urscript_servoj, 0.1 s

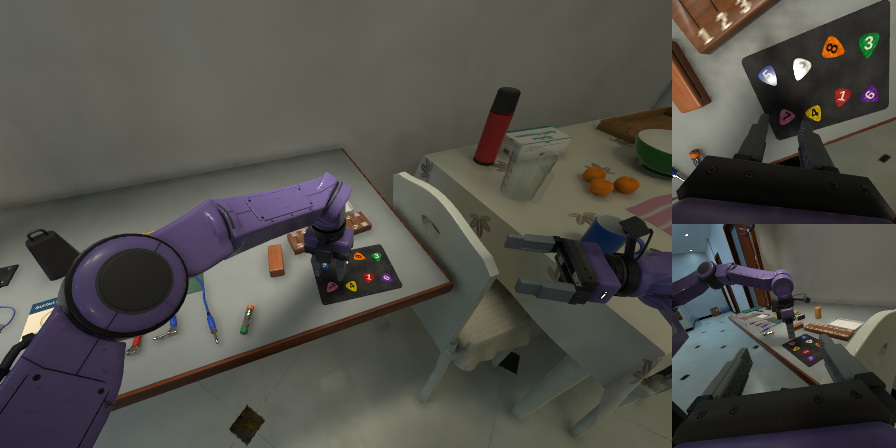R joints 140 122 49 107 124 88 -103, 410 -386 200, 42 91 -8, 91 -42 -1, 94. L joints 109 -14 49 50 111 84 -1, 565 -78 56, 0 -1 -100, -43 -90 1, 42. Torso joints 606. Camera 133 -16 589, 74 -13 -67, -17 -98 0
servoj([2.4455, 2.1267, 0.8506, 1.8722, 2.1716, 1.5368, -1.7957]) # right
rq_move(0) # right
servoj([1.8997, -0.2388, 0.8600, 0.8794, 1.9404, 1.4707, -0.0095]) # left
rq_move(141) # left
set_torso([0.606])

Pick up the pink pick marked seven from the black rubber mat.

servoj([2.4459, 2.1270, 0.8499, 1.8715, 2.1722, 1.5379, -1.7973]) # right
servoj([1.8701, -0.2611, 0.8529, 0.8388, 1.9354, 1.4757, -0.0168]) # left
